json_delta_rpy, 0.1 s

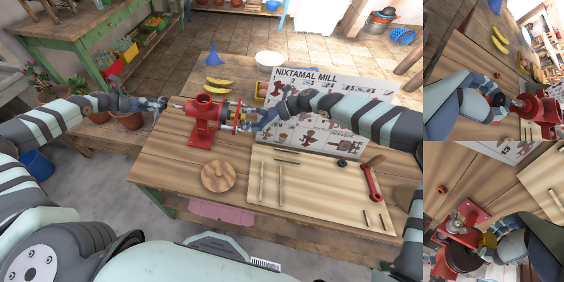R 553 -2 170, 1 100 -1, -26 -1 -97, 28, tips 15 20 104, 19 60 105, 3 61 105, -10 54 102. L 542 307 169, 0 -100 0, -77 0 64, 21, tips 13 -21 104, 21 -55 105, 5 -54 105, -9 -36 46. Base. Camera 126 18 606, 56 13 -82, 23 -97 0

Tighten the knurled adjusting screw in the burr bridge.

{"right": {"grip": 0.48, "thumb": {"thumb_x": -0.1, "thumb_y": -6.1, "thumb_z": 0.0}, "index": {"index_x": 0.1, "index_y": 4.3, "index_z": -0.2}, "middle": {"middle_x": 0.0, "middle_y": 3.3, "middle_z": 0.0}, "ring": {"ring_x": 0.0, "ring_y": 5.7, "ring_z": 0.0}}, "left": {"grip": 0.08, "middle": {"middle_x": 0.3, "middle_y": -1.3, "middle_z": 0.4}}}
